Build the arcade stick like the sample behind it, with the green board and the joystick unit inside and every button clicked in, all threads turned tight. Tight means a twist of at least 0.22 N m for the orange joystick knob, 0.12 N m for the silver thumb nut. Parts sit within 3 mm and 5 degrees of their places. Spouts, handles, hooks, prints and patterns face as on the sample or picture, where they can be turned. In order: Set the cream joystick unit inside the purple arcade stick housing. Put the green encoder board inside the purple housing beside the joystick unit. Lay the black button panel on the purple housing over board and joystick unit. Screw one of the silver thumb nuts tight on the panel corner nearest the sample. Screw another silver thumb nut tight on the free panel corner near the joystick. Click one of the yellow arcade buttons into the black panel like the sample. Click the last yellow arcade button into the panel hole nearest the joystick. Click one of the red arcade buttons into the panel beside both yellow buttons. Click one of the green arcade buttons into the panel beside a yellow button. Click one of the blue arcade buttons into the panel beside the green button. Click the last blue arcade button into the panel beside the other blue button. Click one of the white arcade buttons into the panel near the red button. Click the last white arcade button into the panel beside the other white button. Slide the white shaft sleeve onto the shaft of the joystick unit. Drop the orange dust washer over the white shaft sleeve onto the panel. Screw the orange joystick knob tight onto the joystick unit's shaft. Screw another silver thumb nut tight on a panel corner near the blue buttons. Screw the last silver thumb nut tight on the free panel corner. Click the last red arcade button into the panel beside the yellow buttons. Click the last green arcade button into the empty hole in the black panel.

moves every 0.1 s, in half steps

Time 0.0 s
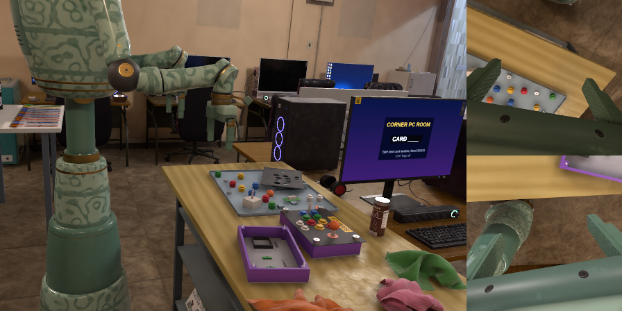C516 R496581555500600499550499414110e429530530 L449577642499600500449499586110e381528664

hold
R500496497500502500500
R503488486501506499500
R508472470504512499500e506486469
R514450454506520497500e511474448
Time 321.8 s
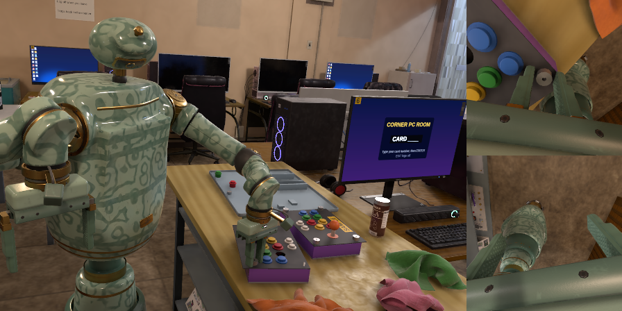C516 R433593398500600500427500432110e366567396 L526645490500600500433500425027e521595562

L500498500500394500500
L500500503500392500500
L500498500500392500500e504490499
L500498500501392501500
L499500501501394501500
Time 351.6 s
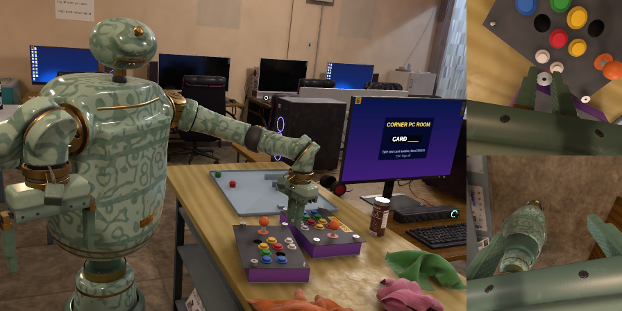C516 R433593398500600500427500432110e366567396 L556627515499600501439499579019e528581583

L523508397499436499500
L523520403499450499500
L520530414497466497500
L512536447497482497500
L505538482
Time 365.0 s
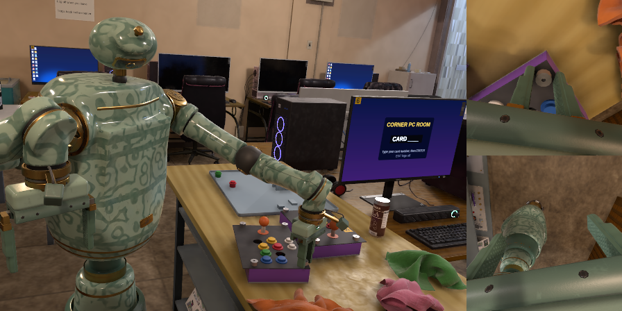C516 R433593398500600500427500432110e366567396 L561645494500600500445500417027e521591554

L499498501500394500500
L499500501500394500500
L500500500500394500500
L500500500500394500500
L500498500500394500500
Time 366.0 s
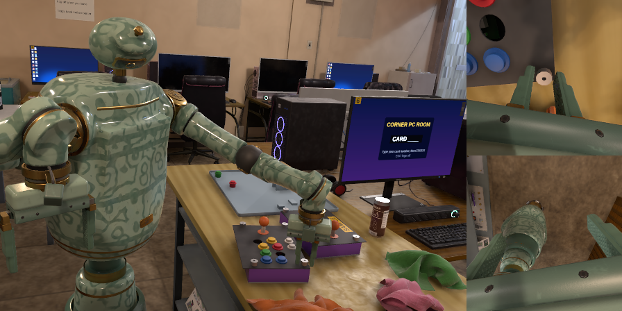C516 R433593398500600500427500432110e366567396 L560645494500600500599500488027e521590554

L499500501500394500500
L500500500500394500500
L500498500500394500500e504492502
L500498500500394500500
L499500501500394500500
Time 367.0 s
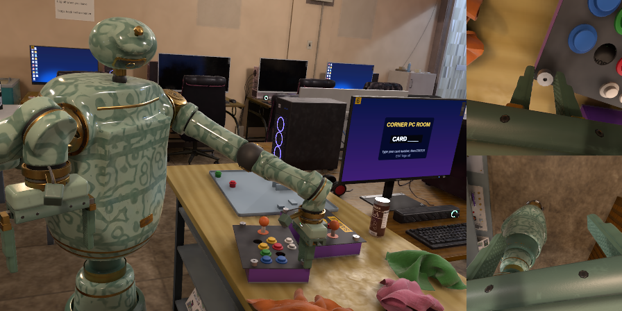C516 R433593398500600500427500432110e366567396 L561645494500600501465499594027e522589554

L499500501499394499500
L500500500499394499500
L500500500499402501473
L499498501499444501500
L500498500500496500500
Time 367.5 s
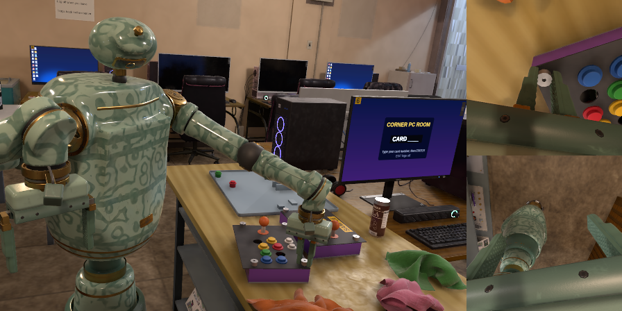C516 R433593398500600500426500432110e366567396 L560645494500600500411499545018e522588555

L500498500500548500500
L500498500500588500500
L500498500500604500500
L500498500500606500500
L500498500500606500500
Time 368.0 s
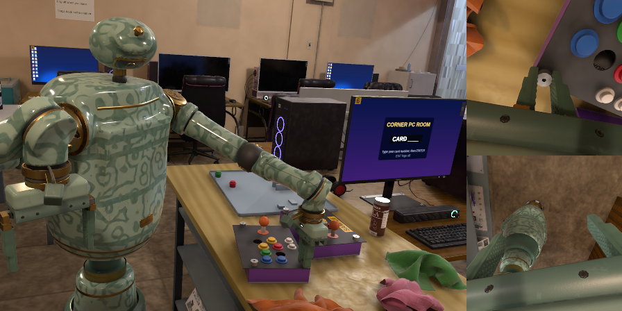C516 R433593398500600500427500432110e366567396 L560645494500600501466499594018e522589554

L500498500500606500500
L500498500500604500500
L500498500500604500500
L500498500500606500500
L501498499500608500500
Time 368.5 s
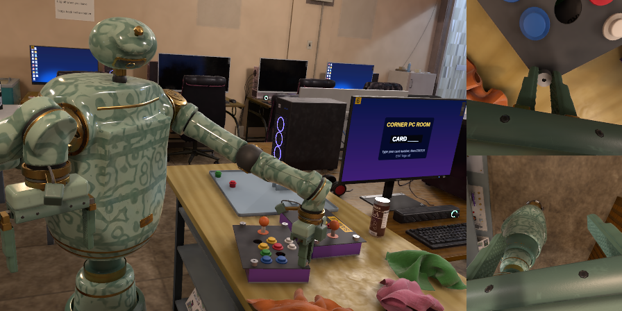C516 R433593398500600500427500432110e366567396 L560645494500600501570500571018e522590554

L501498499500606500500
L500498497500604500500
L499498499500606500500
L499498499500606500500
L499498499500606500500
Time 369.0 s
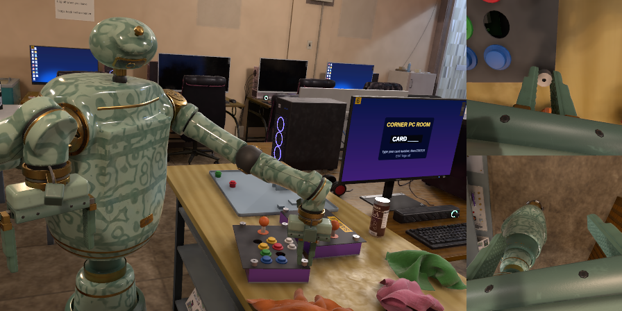C516 R433593398500600500427500432110e366567396 L561645494500600501598500478018e521591554

L499498499500606500500
L499498499500606500500
L499498499500606500500
L499498499500606500500
L499498499500606500500
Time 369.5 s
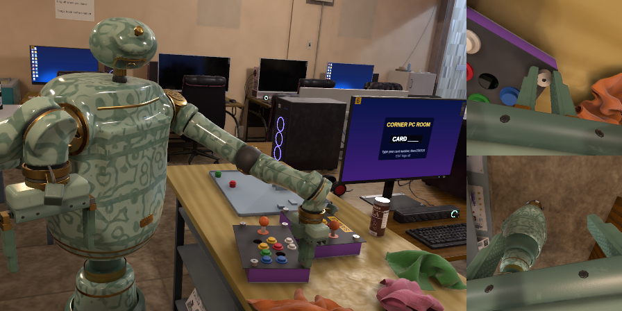C516 R433593398500600500427500432110e366567396 L561645494500600501532501405018e521591554

L499498499500606500500
L497498500500606500500
L497498500500606500500
L497498500500606500500
L497498500500606500500
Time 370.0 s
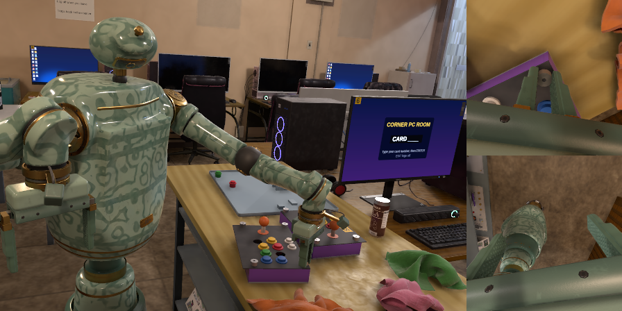C516 R433593398500600500426500432110e366567396 L561645494500600500436500423018e521592554

L497498500500606500500
L497498500500606500500
L499498501500598500500
L499498501500560500500
L499498501500520500500
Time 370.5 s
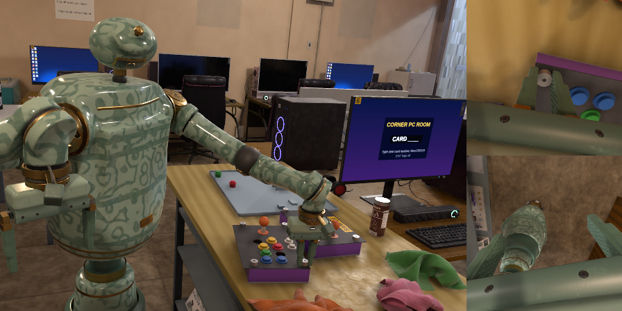C516 R433593398500600500426500432110e366567396 L561645494500600500400500490018e520592553

hold
hold
L499500501500496500510
L499500501500484500500e503494503
L499500501500448500500
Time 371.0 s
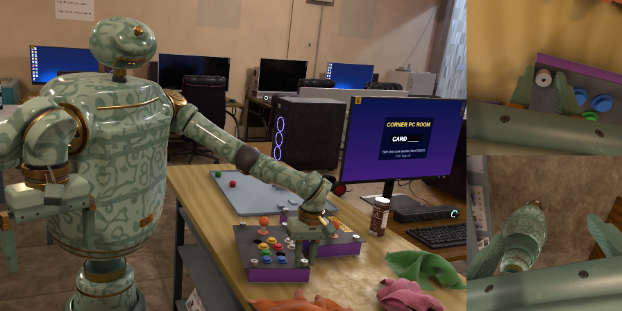C516 R433593398500600500427500432110e366567396 L560645494500600500402500479028e521591554

L500498500500412500500
L500500500500398500500
L500498500500396500500
L499498501500394500500
L499498501500394500500
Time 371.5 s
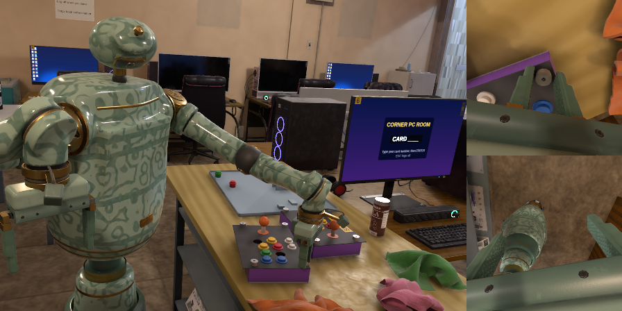C516 R433593398500600500427500432110e366567396 L560645494500600500463500407028e521591554

L500500500500394500500
L500500500500394500500
L500498500500394500500
L499498501500394500500
L499498501500394500500
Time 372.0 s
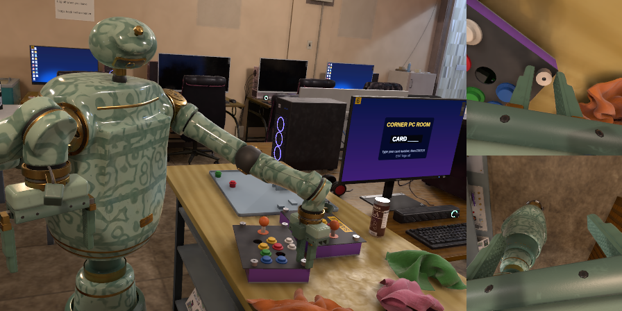C516 R433593398500600500427500432110e366567396 L560645494500600500560500420028e521591554

L499500501500394500500
L500498500500394500500
L500498500500394500500
L500498500500396500500
L499500501500394500500e506492503
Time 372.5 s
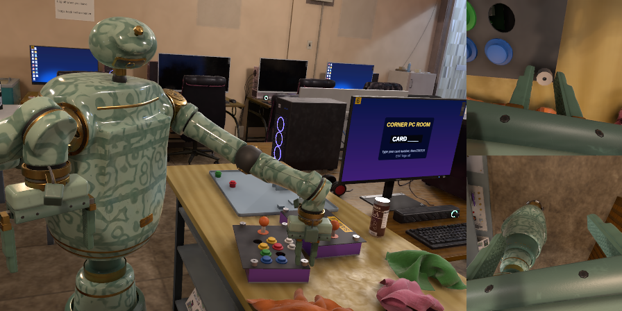C516 R433593398500600500427500432110e366567396 L560645494500600501600500508028e521591554

L499500501499394501500
L501498501499394501500
L500498500500394500500
L499500501500394500500
L499500501500394500500
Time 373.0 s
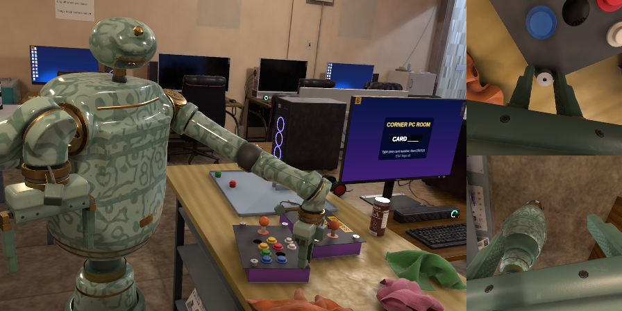C516 R433593398500600500427500432110e366567396 L560645494500600500545500589028e522589554

L500498500500394500500
L500498500500394500500
L499500501500394500500
L499500501500394500500
L500498500500396500500
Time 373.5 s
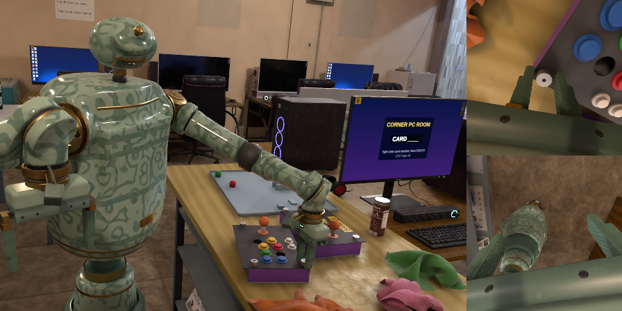C516 R433593398500600500427500432110e366567396 L560645494500600501447499585028e522589554

L500498500500394500500
L500498500499402499472
L499500501499444499500
L499500501500496500500
L499500501500548500500
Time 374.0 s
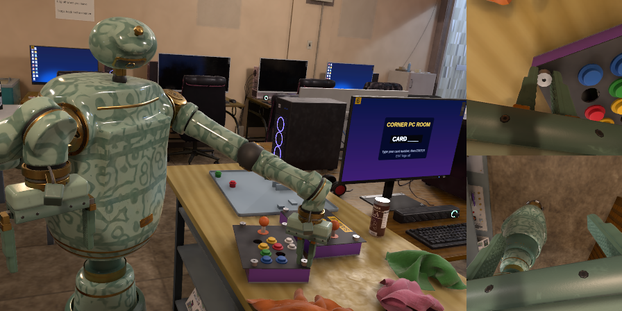C516 R433593398500600500427500432110e366567396 L560645494500600501415500552018e522588555

L499500501500588500500
L500500500500604500500
L500500500500606500500
L500500500500606500500
L500500500500606500500
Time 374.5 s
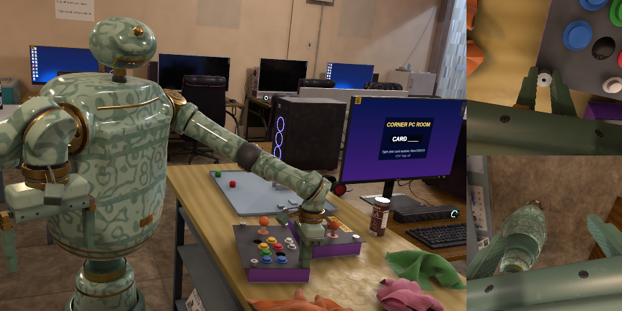C516 R433593398500600500427500432110e366567396 L560645494500600500497500600018e522589555

L500500500500606500500
L500500500500606500500
L500500500500606500500
L500500500500606500500
L500500500500606500500
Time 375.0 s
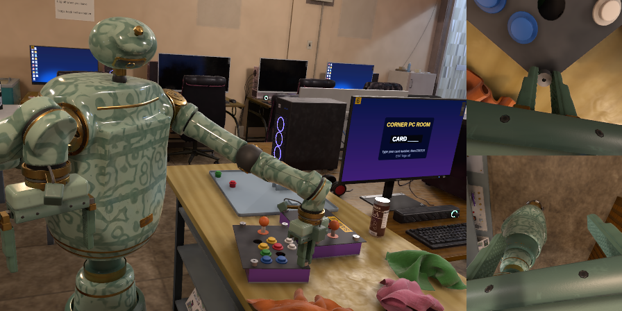C516 R433593398500600500427500432110e366567396 L560645494500600500584500555018e522590554

L500500497500604500500
L500500497500606500500
L499500499500606500500
L499500499500606500500
L499500499500606500500
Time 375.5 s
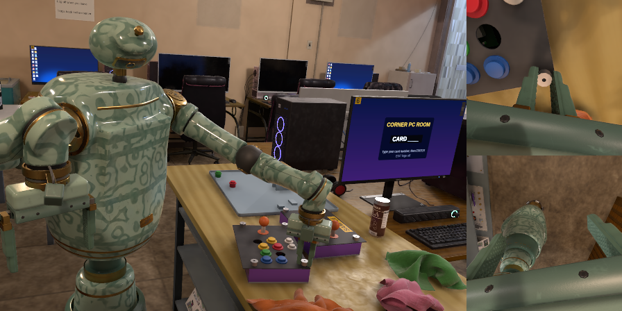C516 R433593398500600500427500432110e366567396 L561645494499600500594501467018e521591554

L499500499499606499500
L499500499499606499500
L499500499499606499500
L499500499499606499500
L499500499499606499500
